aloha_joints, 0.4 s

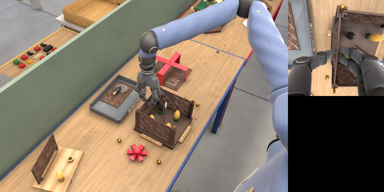R joints 118 42 -125 107 -71 18 -35, 731 -286 136, -6 0 -100, -99 -11 6, 20, tips 0 -22 176, 15 21 178, -15 21 178. Torso joints 636. Base. Camera 172 504 1161, 41 -56 -72, -79 -61 2
[2.059, 0.727, -2.175, 1.874, -1.242, 0.309, -0.604, 0.13, 0.000, -0.022, 0.176, 0.015, 0.021, 0.178, -0.015, 0.021, 0.178, 0.636, 0.000, 0.000, 0.000]

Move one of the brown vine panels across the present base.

[2.059, 0.728, -2.175, 1.874, -1.242, 0.309, -0.605, 0.07, 0.000, -0.017, 0.176, 0.015, 0.016, 0.178, -0.015, 0.016, 0.178, 0.636, 0.000, 0.000, 0.000]
